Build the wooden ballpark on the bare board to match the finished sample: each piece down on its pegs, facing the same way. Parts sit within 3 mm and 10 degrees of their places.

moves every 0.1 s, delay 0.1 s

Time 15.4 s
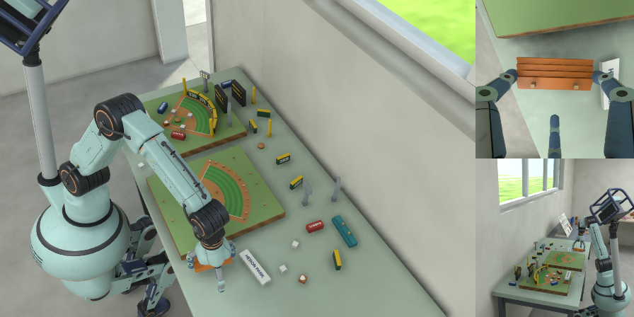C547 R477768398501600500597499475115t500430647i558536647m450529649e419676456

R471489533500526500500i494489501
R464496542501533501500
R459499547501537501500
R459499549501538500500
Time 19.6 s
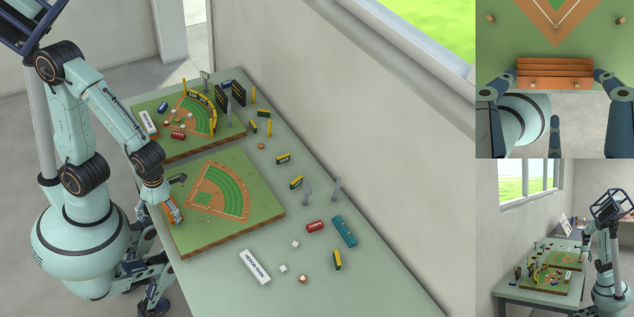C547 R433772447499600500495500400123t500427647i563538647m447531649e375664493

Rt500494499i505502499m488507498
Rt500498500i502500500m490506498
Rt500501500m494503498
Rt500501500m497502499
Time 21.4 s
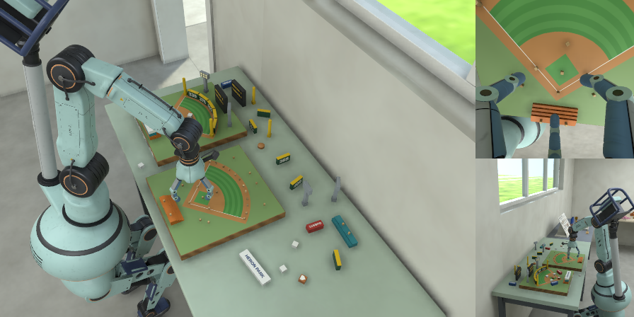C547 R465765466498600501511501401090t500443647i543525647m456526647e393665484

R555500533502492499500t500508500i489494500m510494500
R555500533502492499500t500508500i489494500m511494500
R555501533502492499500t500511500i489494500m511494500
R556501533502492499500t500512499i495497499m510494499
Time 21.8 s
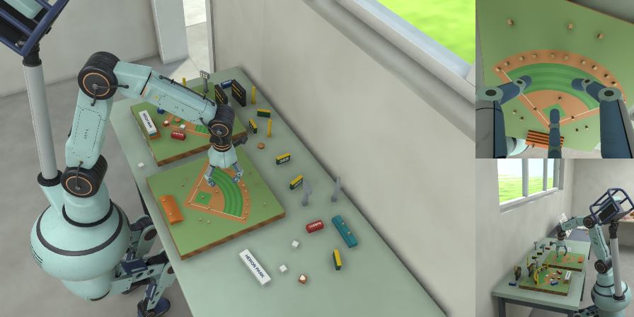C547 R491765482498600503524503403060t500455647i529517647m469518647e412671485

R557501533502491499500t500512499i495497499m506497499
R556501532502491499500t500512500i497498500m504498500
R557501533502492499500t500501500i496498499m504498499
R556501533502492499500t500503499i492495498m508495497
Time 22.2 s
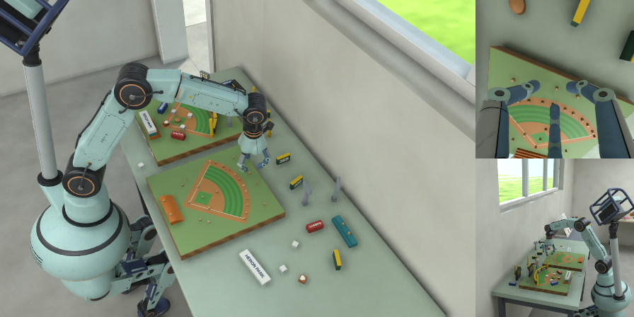C547 R512765495497600504535505406043t500468646i525514646m476514647e432685488

R552501530502492499500t500501500i499500500m501499500
R543501524501494499500t500506499i497498499m503498499
R533502519501496499500t500503500i504502501m496502501
R519501510501497499500t500501500i501500500m499500500
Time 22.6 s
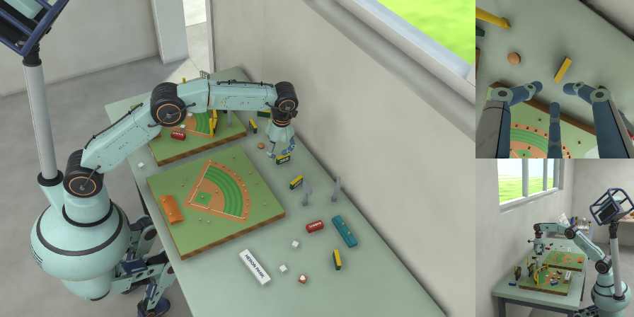C547 R534765508497600506544506411035t500471646i521512645m480512645e450706491

R508501504t500501501i503502501m497502501
hold
R501500500m498501501
hold
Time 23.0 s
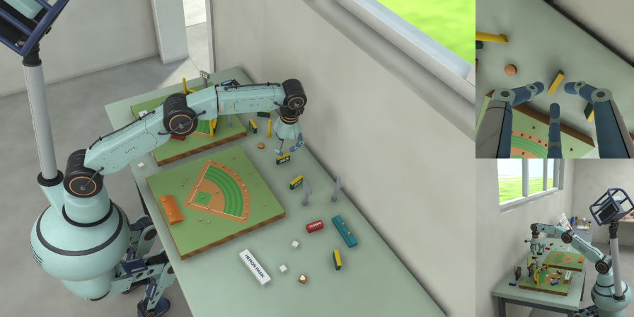C547 R536765509497600506546507411039t500472647i523513646m477513646e452710491

hold
hold
hold
R500504500
R500508500
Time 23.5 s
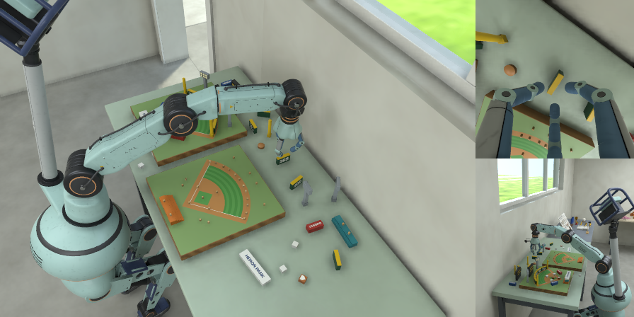C547 R536766509498600506546507411039t500472647i524514646m476514647e452710491

R500508500
R500507500
R500504500
R500502500
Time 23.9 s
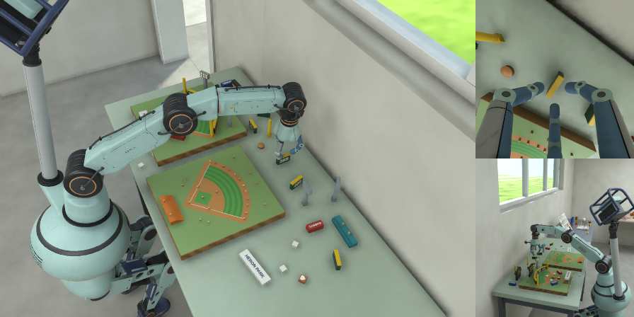C547 R536769509498600506546507411039t500472647i524514646m476514647e452710491

hold
hold
R500502500
R500505499
R500510498
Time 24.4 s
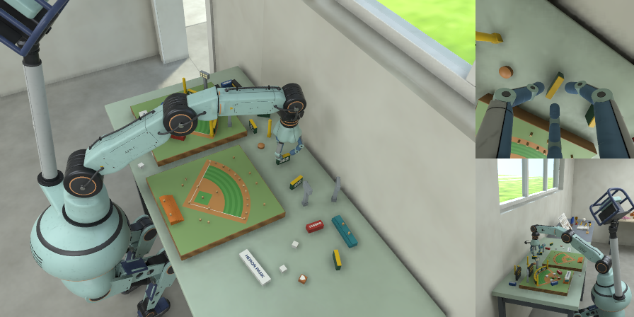C547 R536771509498600506546507411039t500472647i524514646m476513647e452710491

R501514498
R501517499
R500516500t500504500i497498500m503498500
R500511500t500504499i496498499m505497499
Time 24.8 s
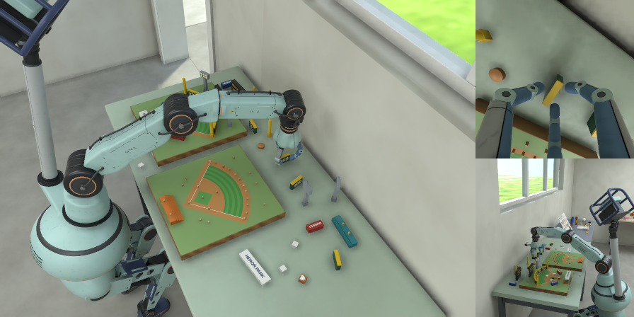C547 R536777508497600506546507411038t500473647i523513646m477513647e452710491

R500506500t500503500i497498500m503499500
R500503500t500503499i497498499m504498499
Rt500499500i501500500m500501500
Rt500503499i497498499m504497498
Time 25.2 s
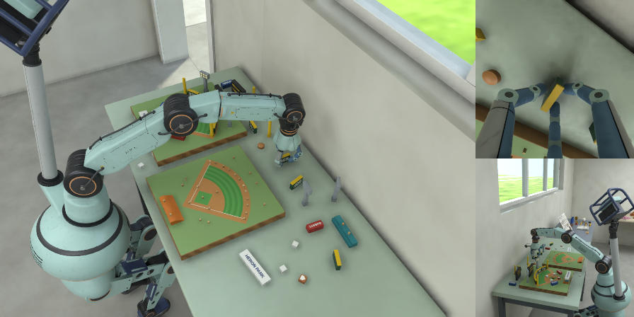C547 R536778508498600506546507411030t500477646i520511646m481511646e452710491

Rt500503501i498499501m503498501
Rm503498501
Rt500503501i497499501m503499501
Rt500505500i496498500m504498500
Rt500506500i496497500m505497500
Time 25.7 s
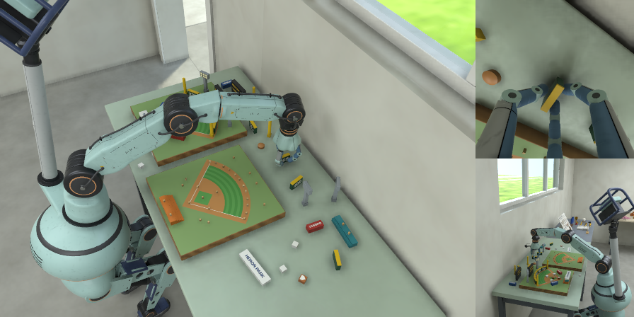C547 R536778508498600506546507411021t500482647i516510647m485509647e452710491

Rt500506500i496497500m505497500
Rt500500499i495497500m500499500
Ri495497499
Ri494496499
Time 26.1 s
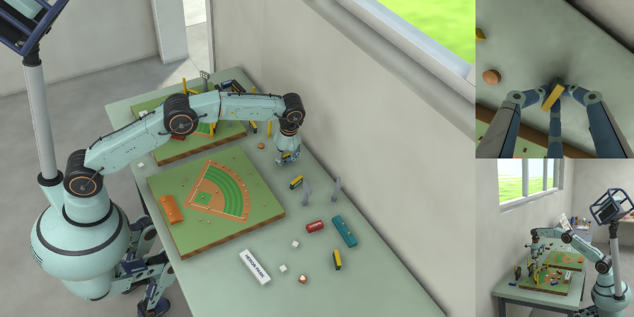C547 R536778508498600506546507411016t500482647i512508647m487508647e452710491

Ri495496499
Rt500503499i498498499m503498498
Rt500507497i496496496m507495496
Rt500510496i493494495m510494495
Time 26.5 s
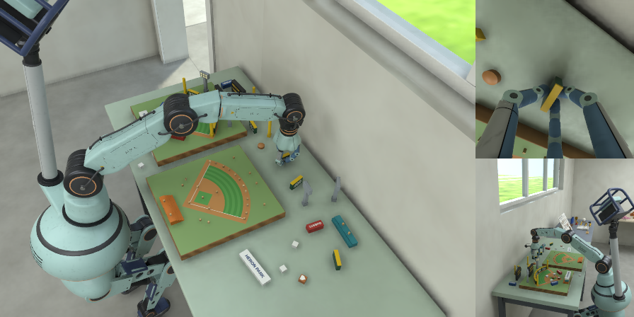C547 R536778508498600506546507411014t500482647i509507647m488507646e452710491

Ri493494495m507495496
Ri495494496m504495498
Rt500508497i496494497m502495499
Ri497493497
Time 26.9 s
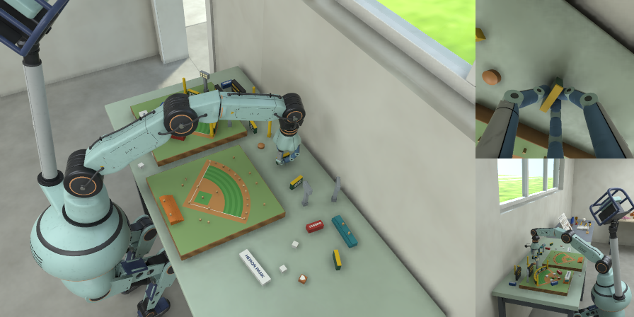C547 R536778508498600506546507411009t500483647i507506645m492506645e452710491

Ri495495496m505495496
hold
R500496500
R500489500
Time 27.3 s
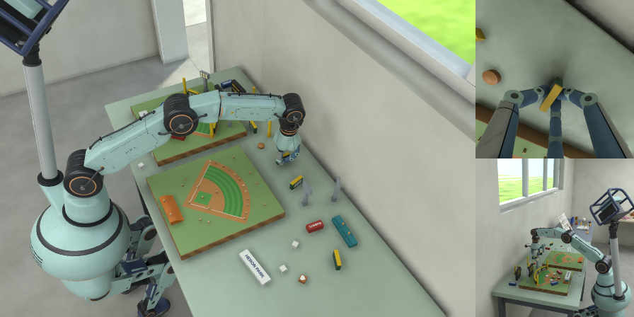C547 R536778508498600506546507411008t500482647i506506644m493506644e452710491

R499478499
R498470497500503500500
R494472492500510501500
R488480485500519501500
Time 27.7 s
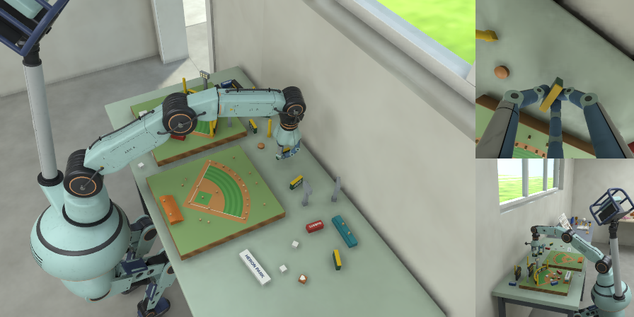C547 R535767507498600506540507409008t500482647i506506644m493506644e450707490

R481491477499529500500
R476496471499536500500
R473499468499540501500
R473500467499542501500
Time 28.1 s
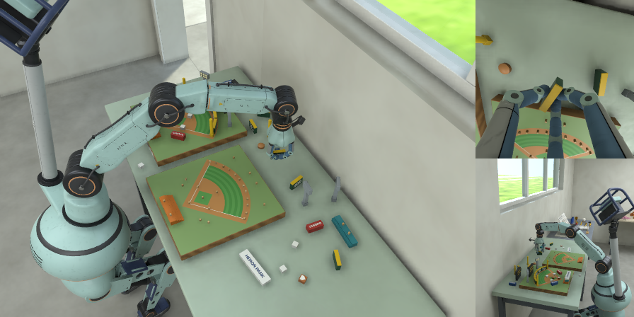C547 R525765495500600506491506401008t500483647i506506644m493506644e439692486

R472500467499542500500
R472499468499542500500
R472499468500542500500
R473500468500541500500
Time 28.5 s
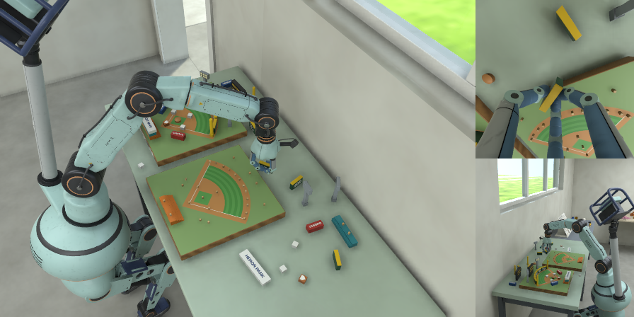C547 R514765481504600505434506425008t500483647i506506644m493506644e427681483

R473500467501541500500
R475499470501539500500
R480499475501532500500
R485500482500523500500
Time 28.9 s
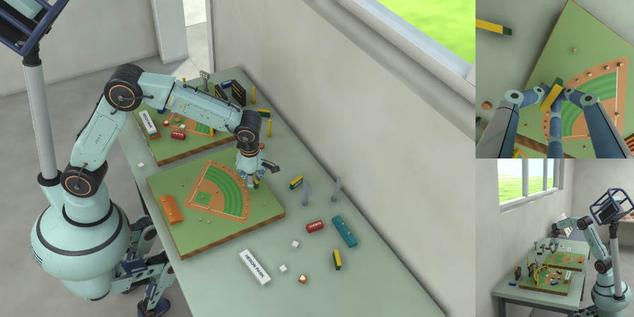C547 R503764468507600504404508473008t500483647i506506644m493506644e418674480

R492500490500514500500
R496501496
R499504499
R500507500
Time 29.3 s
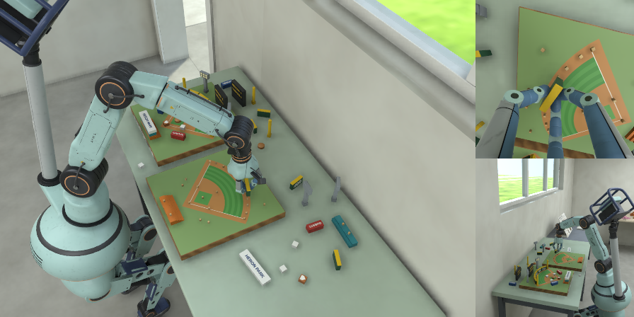C547 R501765465508600503401508485008t500483647i506506644m493506644e416673480

R500508500
R500507500
R500505500500501500500
hold
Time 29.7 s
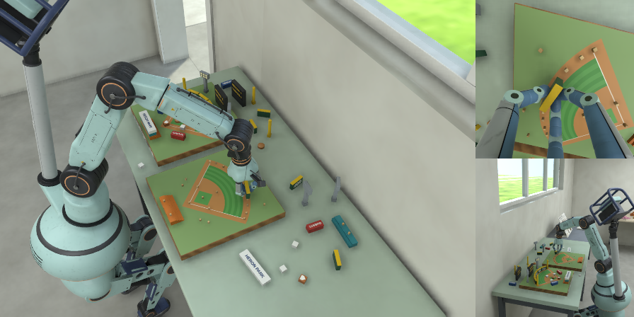C547 R501768465507600503401508485008t500483647i506506644m493506644e417674480

R500500500500500500500
hold
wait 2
R500501500500500499500
R500502500500499498500
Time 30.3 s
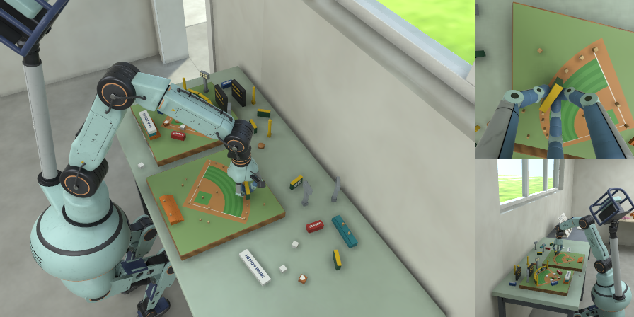C547 R501768465508600503401508485008t500483647i506506644m493506644e417674480

R499501500500499497500
R499501500501499497500
R499502500
R500503500500500499500
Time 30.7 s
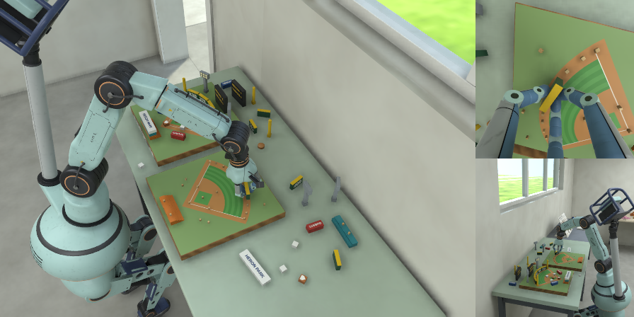C547 R500769465512599504402512484008t500483647i506506644m493506644e415673480

R500503501
R500503501
R500503500
R500504500
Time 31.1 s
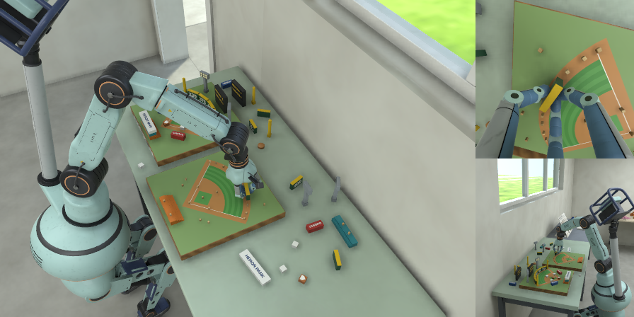C547 R500770465512599504402513484008t500483647i506506644m493506644e416673480

R500504500
R500503500
R500502500
R500501500
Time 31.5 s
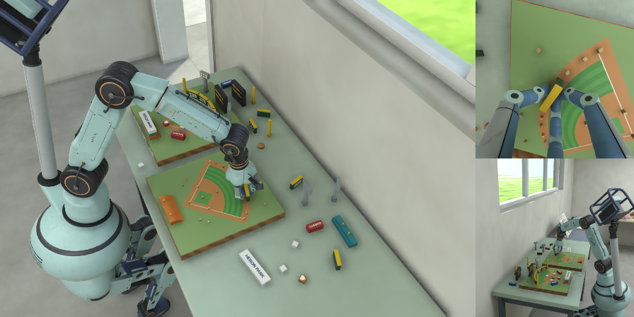C547 R500772465512599504402512484008t500483647i506506644m493506644e416673480

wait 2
Rt500506497i497496498m503496498
R500499500t500500498i505500500m495501500
Rt500493499i514505502m487505502
Rt500492500i516507502m485507502
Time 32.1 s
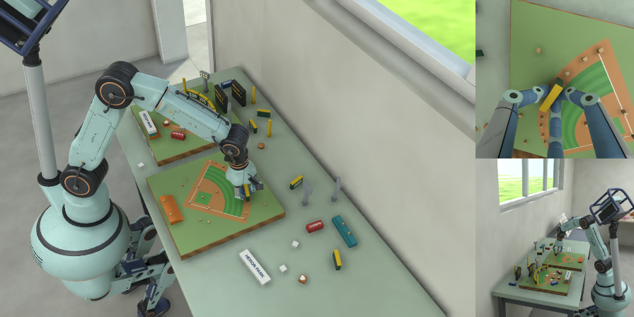C547 R500772465512599504402512484015t500480646i511507644m489508644e416673480

Rt500492501i514507502m487506502
Rt500496501i507504501m493503501
Rt500499500
Rm500501500
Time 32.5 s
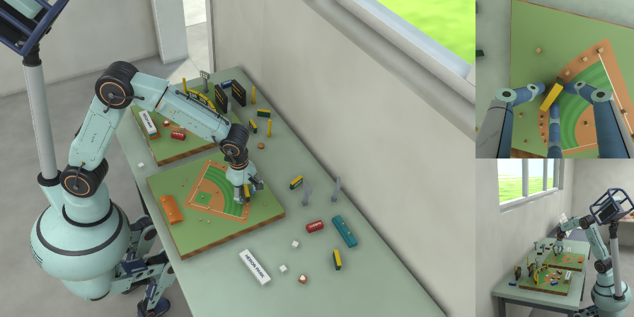C547 R500771465512599504402512484038t500473646i523514646m477514646e416673480

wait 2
R500496500
R500490500t500504500i496498500m504497500
R500477501
R501466503500498500500t500504500i496497500
R504464512499492500500t500502499i497498499m503498499
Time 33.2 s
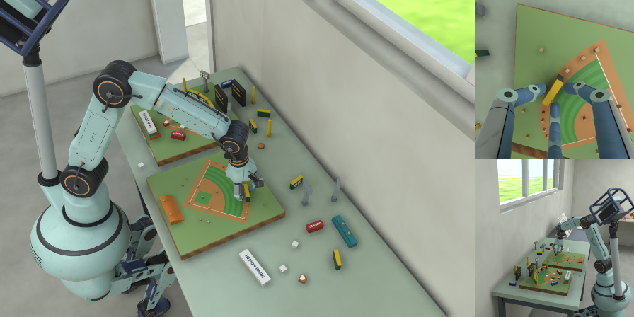C547 R500764466512599504402513484031t500477646i520512646m480512646e413672480

R508467524498486501500t500506498i493496497m507496497
R513479539497477501500t500501500i498499500m502499500
R516492550497470501500t500503499i496497498m504498498
R518498557496466501500t500498502i503502502m497502502
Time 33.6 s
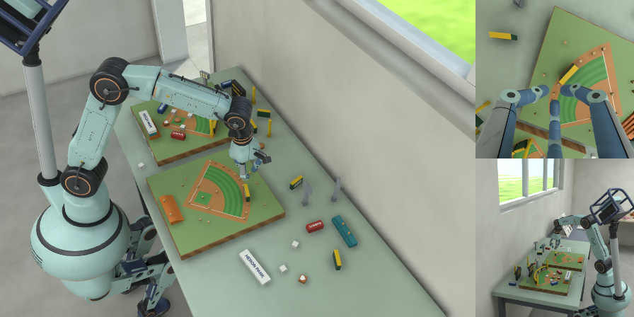C547 R504753478511599503410511458022t500481645i516509645m484509645e414673484

R519499561497464500500t500498501
R520500562497463500500
R520501560497463501500
R520501561497463501500
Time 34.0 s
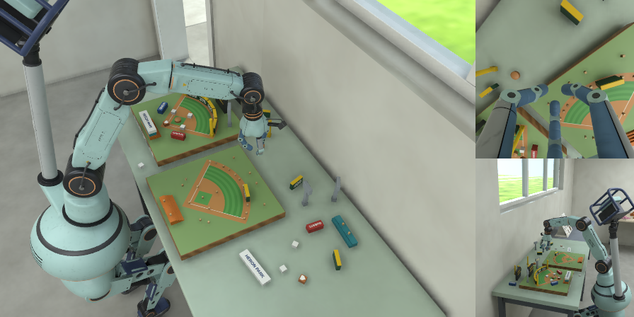C547 R513752504508600502445506417026t500479646i518511647m482511647e424680491

R519501559498464501500
R518501558499465501500
R518501555499467500500
R515501545499472500500
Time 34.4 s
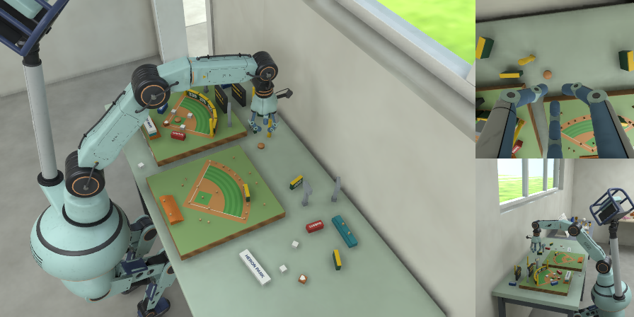C547 R522752533505600501501501400027t500479646i518511647m482511647e437695502

R511500533499480500500
R506500519500488500500
R503500507
R501503502501499500500
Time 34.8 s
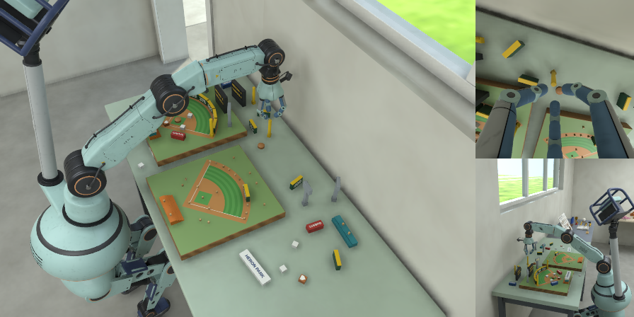C547 R524753542504600501521500402027t500479646i518511647m482511647e443705507

R500507501
R500509500500500500500
R500507500
R501504500
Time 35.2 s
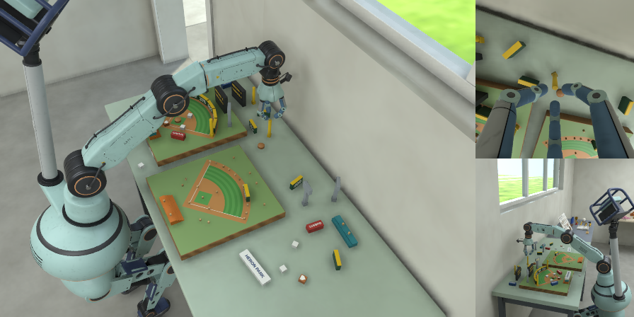C547 R524755542504600501522500402027t500479646i518511647m482511647e443705507

R500502500
hold
hold
hold
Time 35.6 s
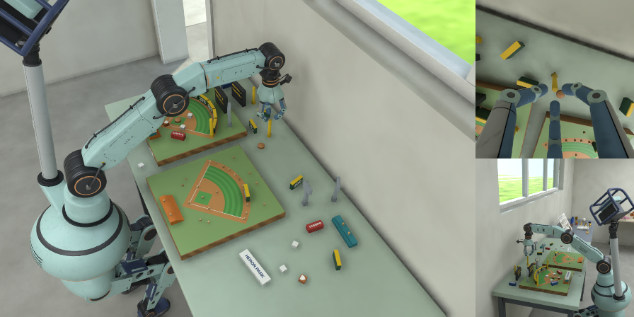C547 R525756542504600501522500402027t500479646i518511647m482511647e443704507

R500503499
R500507499500501500500
R500514499
R500521499500501500500
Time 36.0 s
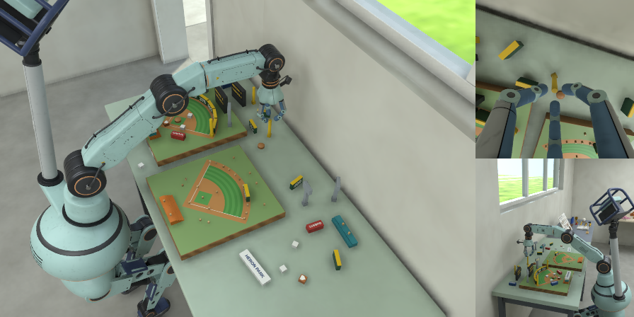C547 R525761542504600501521500402027t500479646i518511647m482511647e442704507

R500524499500501499500
R500523500t500504500i497498500m503498500
R500516500t500503499i495497498m504497498
R500509500t500503500i497498500m503498500
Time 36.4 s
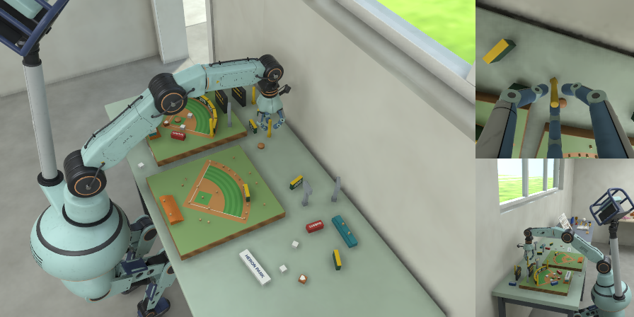C547 R525769542505600501520500402020t500482646i515509646m485509646e442703507

R500504500t500502499i497498498m503498498
Rt500499501i501500501m499501501
Rt500502499i496498498m503498498
Rt500503501i498499501m502499501
Ri497498501
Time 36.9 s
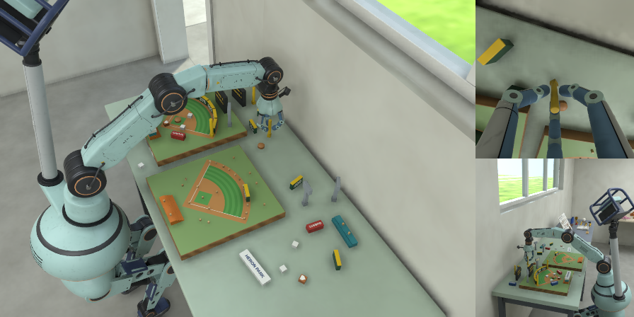C547 R525770542505600501520500402015t500484646i513507645m487507645e442703507

Rt500503501i498499501m502499501
Rt500505500i496498500m503498500
Rt500506500i495497500m504498500
Rt500501500i499499500m501500500
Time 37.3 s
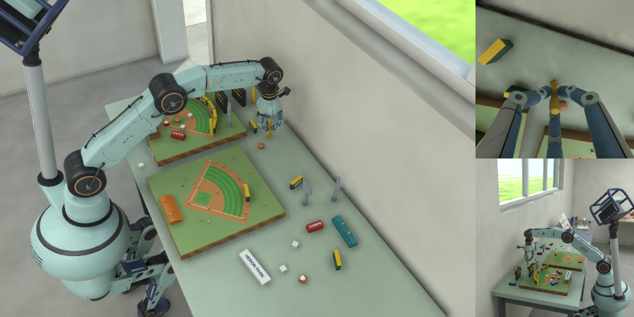C547 R525770542505600501520500402009t500488647i511507647m489507647e442703507

Rt500503498i495497497m505497498
Rt500507496i491495494m509495495
Rt500507496m508495495
Ri493495495
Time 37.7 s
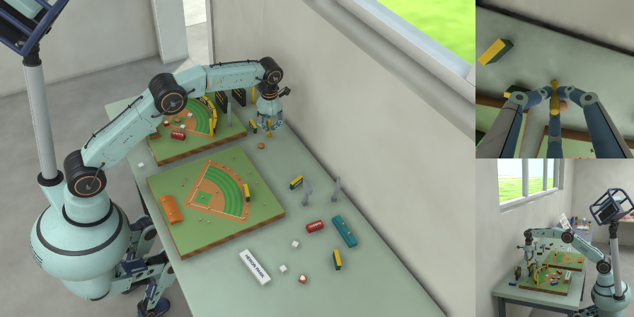C547 R525770542505600501520500402008t500488647i510506646m490506646e442703507

hold
hold
R500496500i493496496
R500490500
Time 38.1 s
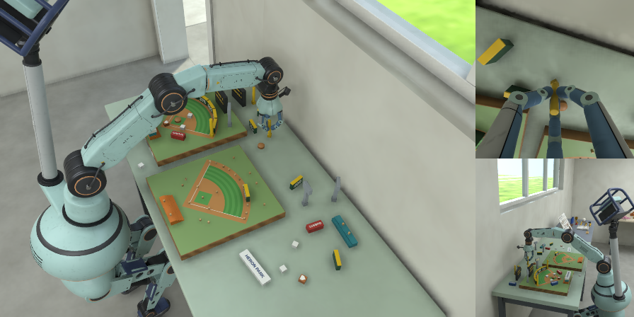C547 R525769542505600501520500402008t500488646i510506646m490506646e442703507

R500477499
R499465495
R496460484500500501500
R493464471
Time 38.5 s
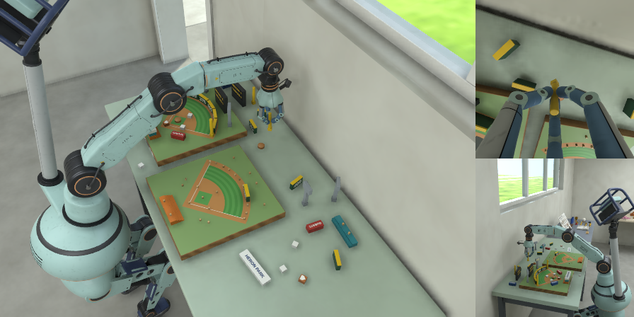C547 R523754537505600501520500402008t500488646i510506646m490506646e441700505

R489476455
R485488442
R484496437500500501500
R484499435
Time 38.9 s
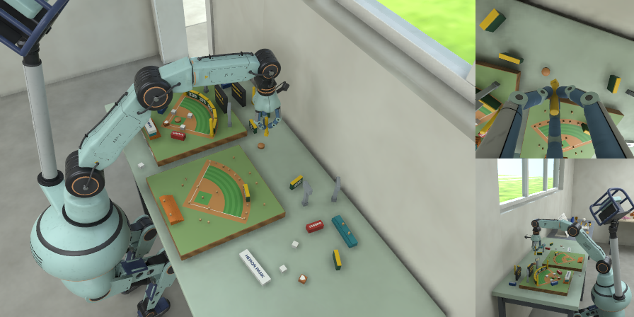C547 R518749516504600502520501402008t500488646i510506646m490506646e431686494

R484500434499500501500
R484499434
R483500434499500501500
R484500435
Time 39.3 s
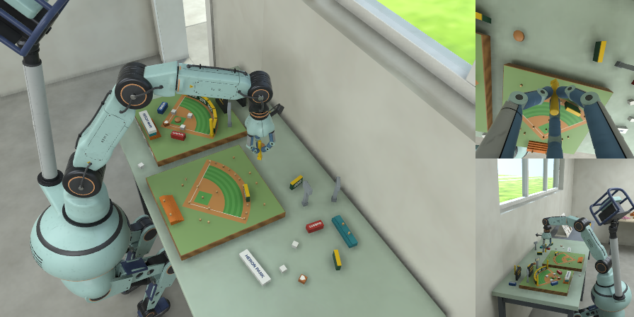C547 R511749488503600502520501402008t500488646i510506646m490506646e423678485

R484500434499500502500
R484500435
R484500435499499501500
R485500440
